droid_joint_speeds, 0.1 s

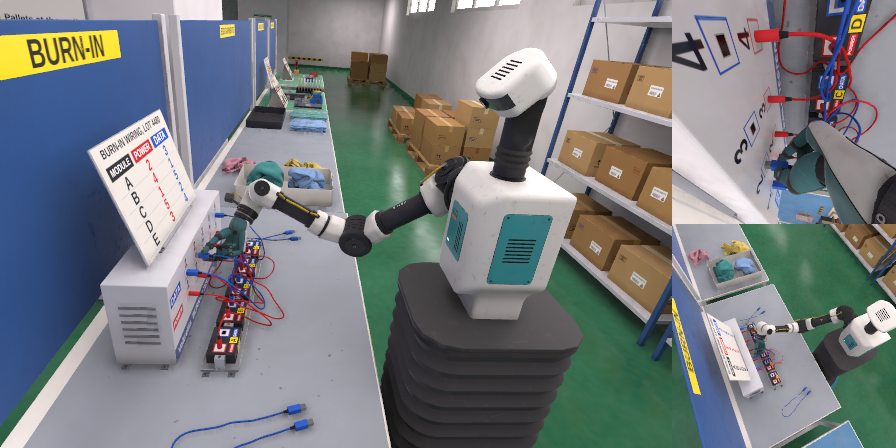R joints 40 19 77 56 -88 138, 654 -237 1026, 65 76 -9, -13 0 -99, 0, tips 14 38 124, 16 58 126, 7 45 62, -10 43 56, -22 42 51. Torso joints 401. Base. Camera 402 738 1619, -9 -89 -44, -100 6 8

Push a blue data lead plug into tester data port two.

[0.09, -0.02, -0.15, -0.02, 0.02, -0.07, 1.00, 0.000, 0.000, 0.000, 0.000, 0.000, 0.000, 0.000, 0.000, 0.000, 0.000, 0.000, 0.000, 0.000, 0.000, 0.000, 0.000, 0.000, 0.000, 0.00]
